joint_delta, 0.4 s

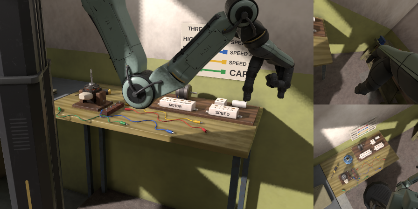R joints 30 18 121 23 -106 -23, 559 -170 1080, 0 2 -100, 99 11 0, 63, tips 20 -1 149, 19 109 150, 8 52 89, -14 48 80. Torso joints 741. Base. Camera 99 -926 1330, 18 93 -33, 98 -18 2

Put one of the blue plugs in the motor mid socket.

R396473479513539499477t500516493i501483484m500500500r500500500 B500500500
